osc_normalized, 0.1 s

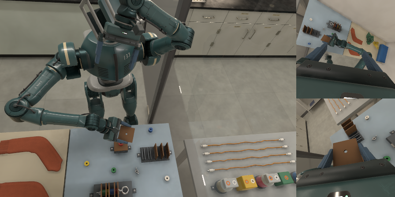R 428 -15 206, 20 73 -66, 86 -45 -23, 75. L 342 -48 654, 43 -35 -83, -13 -93 33, 110. Base. Camera 805 -149 1153, -49 27 -83, 32 94 12

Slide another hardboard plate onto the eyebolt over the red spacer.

[-0.007, -0.050, -0.051, -0.025, -0.150, 0.129, -0.19, 0.000, 0.000, 0.000, 0.000, 0.000, 0.000, -1.00, 0.000, 0.000, 0.000]
